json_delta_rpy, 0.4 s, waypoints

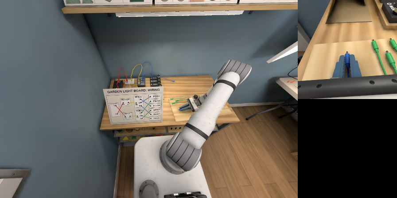R 420 -171 25, -6 84 -53, 100 8 0, 11. Base. Camera -2 144 772, 59 -4 -80, -7 -100 0

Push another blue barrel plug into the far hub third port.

{"arm": {"position": {"x": 0.9, "y": -19.9, "z": 102.1}, "rotation": {"roll": -6.4, "pitch": -7.0, "yaw": 2.3}, "grip": 0.00}}
